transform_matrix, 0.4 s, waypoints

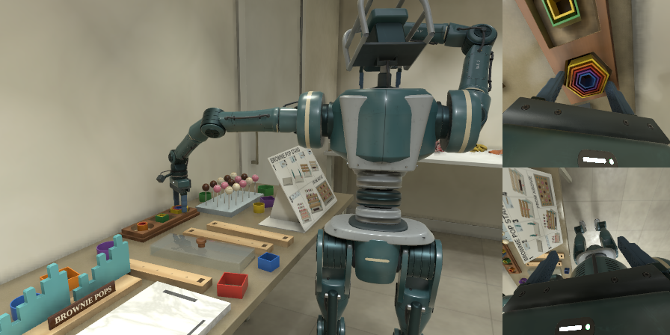R 288 2 501, 0 0 -100, 0 -100 0, 110. L 179 758 43, -1 1 -100, 69 72 0, 76. Base. Camera -1171 66 527, 94 27 -21, 27 -96 -2
right matrix: 1.000 0.000 0.000 0.288 0.000 -1.000 0.001 0.002 0.000 -0.001 -1.000 0.501; gripper: 0.110
left matrix: -0.725 0.689 -0.009 0.179 0.689 0.725 0.012 0.758 0.015 0.002 -1.000 0.043; gripper: 0.076
base: 0.000 0.000 0.000

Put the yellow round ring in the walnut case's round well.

left matrix: -0.725 0.689 -0.010 0.181 0.689 0.725 0.011 0.752 0.015 0.002 -1.000 0.094; gripper: 0.073
